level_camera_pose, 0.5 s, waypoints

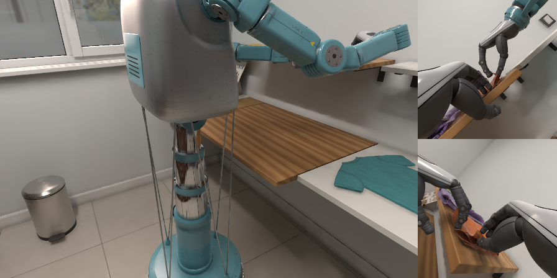R 563 136 1063, 3 74 67, 3 -67 74, 10, tips 15 34 125, 21 58 126, 4 60 125. L 489 174 1079, 74 66 12, -66 75 -11, 37, tips 15 -21 125, 21 -73 125, 4 -73 125. Base. Camera 1328, -1 41 91, 100 2 0
R641534516503574567503433574010t500500500i500500500m500500500 L622544520574566512434575489037t500500500i500500500m500500500 B500500500

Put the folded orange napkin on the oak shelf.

R641535515503574567503433574000t500510500i500489499m500491500 L622544520573567512434574489035i500501500m499504499
